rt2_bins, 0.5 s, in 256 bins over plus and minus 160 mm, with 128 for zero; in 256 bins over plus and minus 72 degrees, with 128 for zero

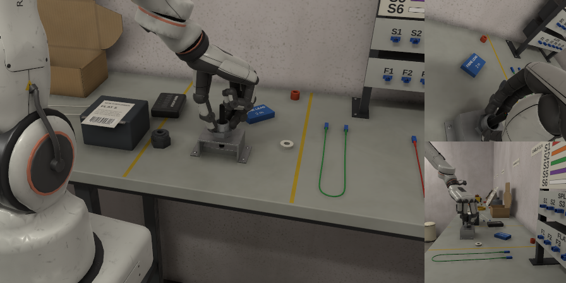R 547 -94 939, 0 0 -100, 79 -61 0, 23, tips 21 44 176, 34 88 178, 9 88 178, -14 57 89, -30 56 80. Camera -302 -379 1418, 81 29 -51, 34 -94 0

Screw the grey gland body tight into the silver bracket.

0 129 128 128 128 128 37 243 129 134 126 128 124 128 128 124 126 128 129 123 127 129 124
